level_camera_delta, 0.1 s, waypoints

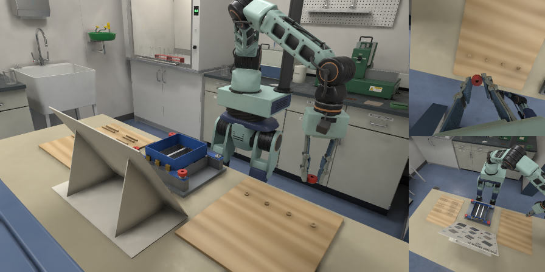R 311 386 646, 0 100 -1, -98 0 18, 29. Base. Camera 521, 1 40 92, 100 -3 0

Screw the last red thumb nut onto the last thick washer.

R484489514500481500471 B500500500
